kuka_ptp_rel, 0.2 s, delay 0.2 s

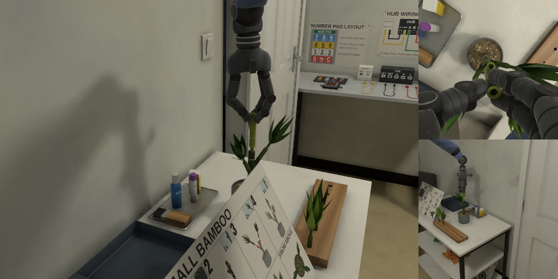R joints -19 136 -27 92 -41 41 -75, 546 -862 311, -7 -2 -100, -100 -2 7, 0, tips 0 -11 176, 15 9 178, -15 14 178. Torso joints 687. Base. Camera 733 18 613, -8 -92 -39, -100 9 -1

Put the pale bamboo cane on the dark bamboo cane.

PTP_REL {A1 -0.12, A2 -0.26, A3 -0.01, A4 0.10, A5 0.13, A6 -0.33, A7 0.06}
GRIP(0.2)
